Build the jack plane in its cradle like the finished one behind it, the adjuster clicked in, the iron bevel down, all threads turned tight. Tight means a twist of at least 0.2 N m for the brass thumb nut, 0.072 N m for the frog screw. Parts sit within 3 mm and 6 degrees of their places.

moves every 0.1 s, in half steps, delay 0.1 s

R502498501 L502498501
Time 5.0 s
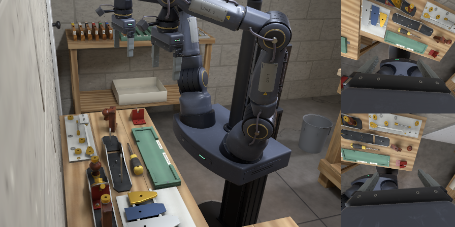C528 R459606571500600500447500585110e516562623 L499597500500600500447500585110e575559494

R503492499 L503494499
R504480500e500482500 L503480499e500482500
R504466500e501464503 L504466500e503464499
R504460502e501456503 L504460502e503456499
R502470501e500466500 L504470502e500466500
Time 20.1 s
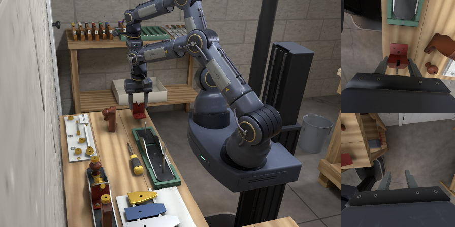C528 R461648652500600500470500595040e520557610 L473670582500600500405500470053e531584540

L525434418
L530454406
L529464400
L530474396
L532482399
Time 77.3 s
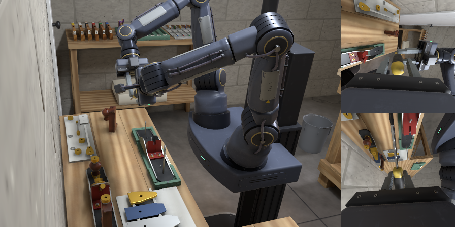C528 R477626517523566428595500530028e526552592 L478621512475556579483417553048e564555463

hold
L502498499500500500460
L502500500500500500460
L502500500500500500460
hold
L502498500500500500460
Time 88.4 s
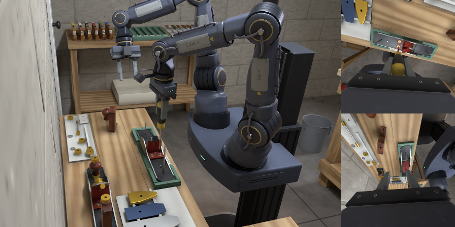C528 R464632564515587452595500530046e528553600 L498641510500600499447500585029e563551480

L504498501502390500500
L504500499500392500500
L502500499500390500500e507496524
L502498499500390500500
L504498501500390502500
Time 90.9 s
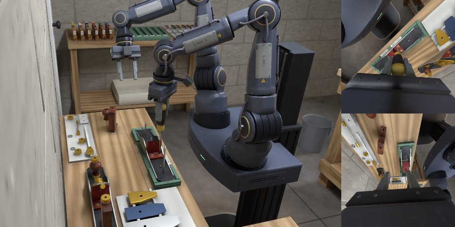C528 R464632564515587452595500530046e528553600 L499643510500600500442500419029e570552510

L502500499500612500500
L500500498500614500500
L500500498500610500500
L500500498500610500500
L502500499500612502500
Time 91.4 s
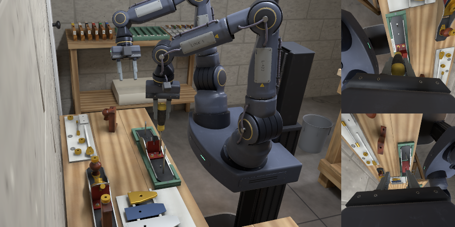C528 R464632564515587452595500530046e528553600 L498643510500600500400500505029e567550496

L502500499500612502500
L502500499500610502500
L500500500498612501500
L500500500498614501500
L500500500500614502500
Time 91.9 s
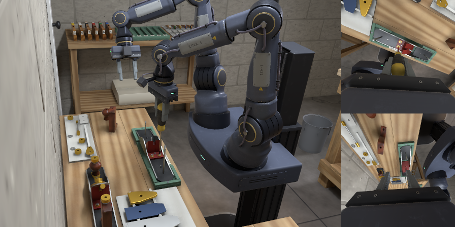C528 R464632564515587452595500530046e528553600 L498643510500600500450500587029e565550488

L502500499500612502500
L502500500500612502500
L502500500500612502500
L502500500500610502500e497502487
L502500499500612502500
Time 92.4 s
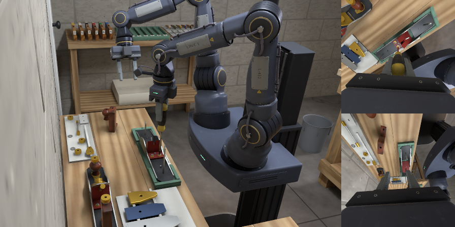C528 R464632564515587452595500530046e528553600 L498643510500600500547500588029e563551482

L502500499500612502500
L502500499501612502500
L502500500501610502500
L504500501500612502500
L504500501500612502500
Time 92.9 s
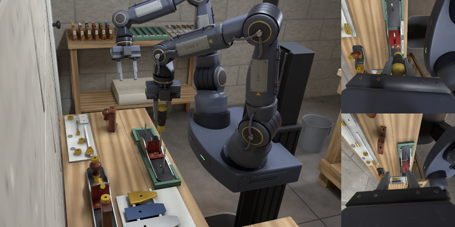C528 R464632564515587452595500530046e528553600 L498643510500600501600500507029e562551477

L502500499500612500500e496502491
L502500499500614500500
L502500499500614500500
L502500499500612500500
L502500499500610500500
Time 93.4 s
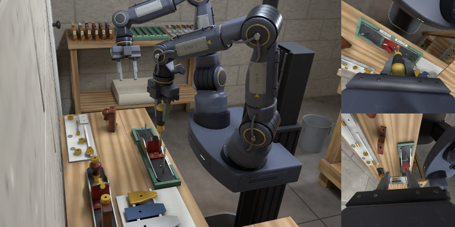C528 R464632564515587452595500530046e528553600 L499643510500600500559500419029e561552474

L502500499500612500500
L502500499500606500500
L502500499500570500500
hold
hold
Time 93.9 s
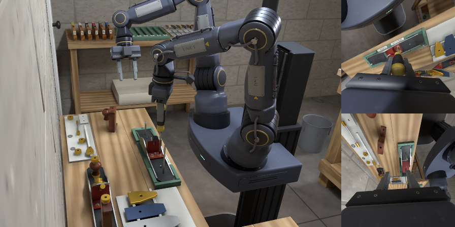C528 R464632564515587452595500530046e528553600 L498643510500600501475501403029e559553470

hold
L504496499500492500500
L504490499500484500500
L502488500498482500500
L502488500500476500500
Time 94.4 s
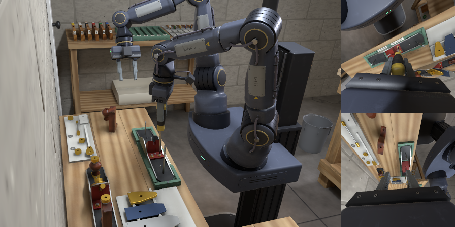C528 R464632564515587452595500530046e528553600 L499642510500600501479501402029e560553470

L502494500500444500500
L502496500500410500500e509494516
L501498502500394500500
L501498502500392500500
L502498500500390500500
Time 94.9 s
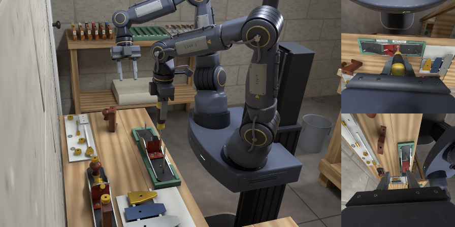C528 R464632564515587452595500530046e528553600 L499641510500600500535500406029e561552473

L502498500500390500500
L502498500500390500500
L502498499500390500500
L502498499500390500500
L500498500500388500500
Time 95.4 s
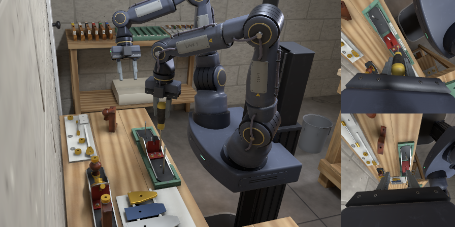C528 R464632564515587452595500530046e528553600 L499641510500600501597500477029e562552476

L500500500500392500500e506496520
L502500500500390500500
L502498499500392500500
L502498499500392500500
L500498498500388500500
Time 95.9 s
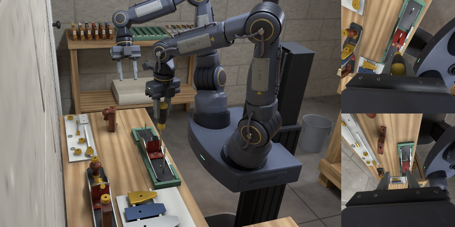C528 R464632564515587452595500530046e528553600 L498641510499600500573500568029e564551480

L502498499500388500500
L502498499500388500500
L502500500500390500500e506496526
L502500500500390500500
L502498499500392500500
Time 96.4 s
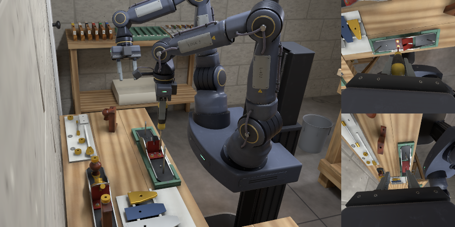C528 R464632564515587452595500530046e528552600 L498641510500600500482500598029e565550484

L503498497500392500500
L502498499500388500500
L502498499500388500500
L504498501500388500500e511500533
L504498499500392500500
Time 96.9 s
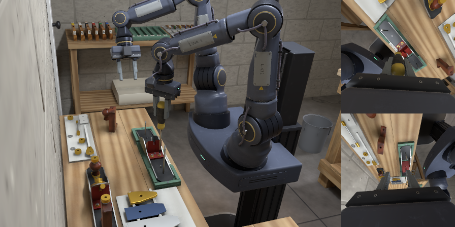C528 R464632564515587452595500530046e528552600 L498641510500600500408500539029e567550490

L504498499500390502500
L502498499500392502500
L502500500500390500500
L502500500500392500500
L502498500500390500500e508508553
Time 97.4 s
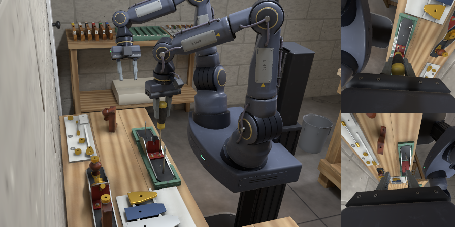C528 R465632564515587452595500530046e528553600 L499641510500600500416500446029e569550499

L504498499500392500500e509514574
L504500499500398500500e508526607
L504502501500434500500e504528589
L502504500e500520551
L500508498e496510526
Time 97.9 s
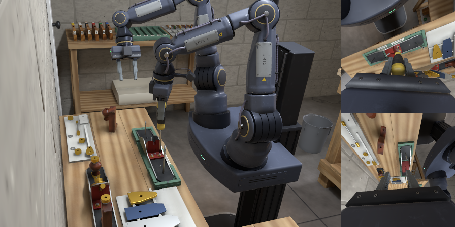C528 R464632564515587452595500530046e528552600 L499641510500600500487500401029e571555519

L502510499e495508519
hold
L504502499500500500500
hold
hold
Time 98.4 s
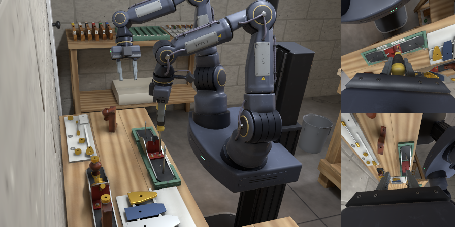C528 R464632564515587452595500530046e528553600 L499643510500600500489500401029e571556523

L502500499500544500500
L502500499500590500500
L503500497500610500500
L503500497500610500500
L503500497500610500500
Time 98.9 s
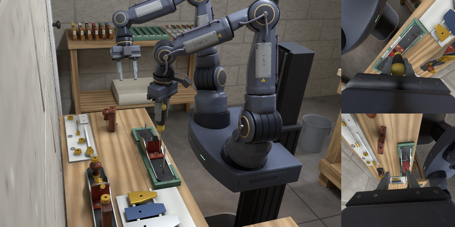C528 R464632564515586452595500530046e528553600 L499643510500600500434500425029e570553515

L502500499500610500500
L500500498500614500500
L500500498500612500500
L500500498500614500500
L502500499500612500500
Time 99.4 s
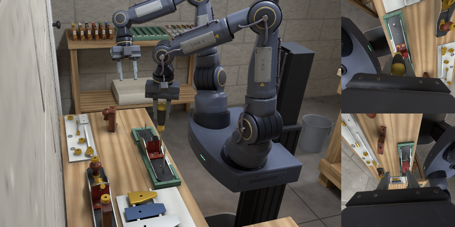C528 R464632564515587452595500530046e528553600 L498643510500600500401500515029e568550500

L502500499500612502500
L502500499500610502500e494498472
L502500499500612502500
L500500500498614501500
L500500500500612502500
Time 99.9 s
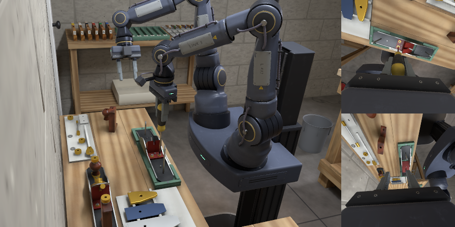C528 R464632564515587452595500530046e528552600 L498643510500600500460500592029e566550490

L500500500500614502500
L502500500500612502500
L502500500500610502500
L502500499500610502500e497502485
L502500499500612502500
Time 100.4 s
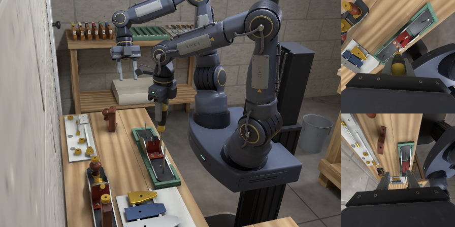C528 R464632564515587452595500530046e528552600 L498643510500600500556500583029e564550484

L502500500500612502500
L502500500500612502500
L502500499500610502500
L502500499502610500500
L504500499502612500500
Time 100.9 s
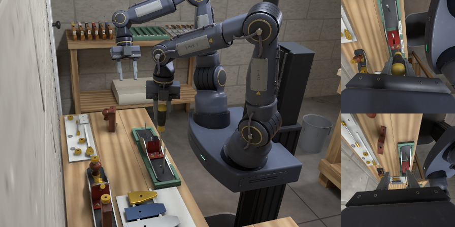C528 R464632564515587452595500530046e528552600 L498643510500600500600500498029e562551479

L504500501500614502500
L504500501500612502500e498502491
L502500499500610500500
L502500499500612500500
L502500499500612500500
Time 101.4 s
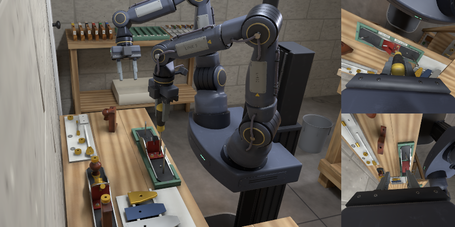C528 R464632564515587452595500530046e528552600 L499643510500600500551500414029e561552475

L502500499500614500500
L502500499500604500500
L502500499500568500500
L502500499500526500500
hold
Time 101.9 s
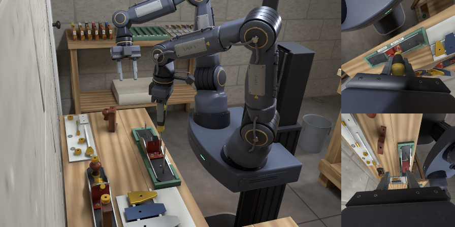C528 R464632564515587452595500530046e528552600 L499643510500600500474500403029e559553472

hold
L502496499500492500500
L502490499500484500500
L502488500498480500500
L502488500498474500500
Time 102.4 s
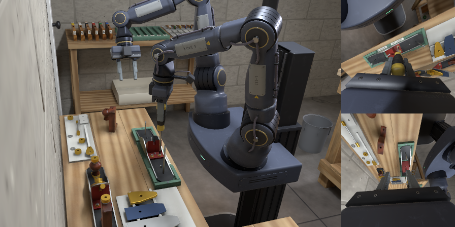C528 R464632564515587452595500530046e528552600 L499642510500600500480500402029e560553472

L502494500500444500500
L502496500502412500500e509496514
L502498500500394500500
L501498502500390500500
L502498500500392500500
